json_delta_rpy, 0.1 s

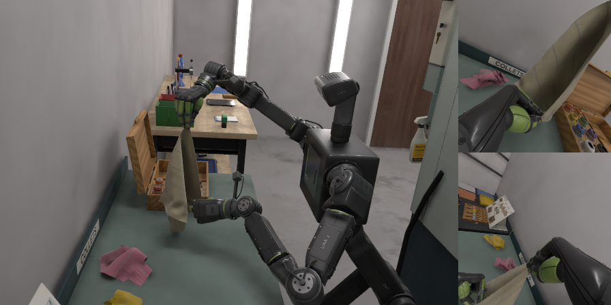R 529 6 404, 15 28 -95, 65 70 31, 0, tips 16 45 124, 23 50 126, 6 45 124, -10 43 56, -22 42 51. L 487 34 134, 30 -86 -41, -95 -32 -1, 0, tips 13 -40 125, 24 -46 124, 6 -49 126, -10 -43 56, -22 -42 51. Base. Camera 484 1286 792, -7 -93 -35, -100 5 7

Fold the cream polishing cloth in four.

{}
